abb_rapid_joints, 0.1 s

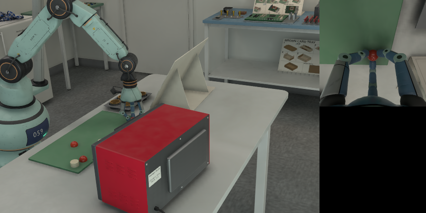R joints -17 29 102 -5 38 -39, 454 142 774, 0 0 -100, 51 86 0, 22, tips 0 -19 146, 17 10 146, -17 10 146. Torso joints 162. Base. Camera 1295 -1247 1520, -42 82 -40, 90 43 -5
MoveAbsJ [-16.6,28.7,102.3,-5.2,38.3,-38.8], vmax, fine, tool0;
g_MoveTo 22.0;
Set_thumb [0.0,-18.5,146.3];
Set_index [16.6,9.9,146.2];
Set_middle [-16.5,9.5,146.1];
Set_torso [162.0];
Set_base [0.0,0.0,0.0];

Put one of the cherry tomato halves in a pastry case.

MoveAbsJ [-16.7,27.9,102.3,-5.2,39.1,-38.8], vmax, fine, tool0;
g_MoveTo 6.9;
Set_thumb [0.0,-13.5,144.1];
Set_index [11.3,6.4,144.3];
Set_middle [-11.1,6.5,143.7];
Set_base [-0.1,0.1,0.0];
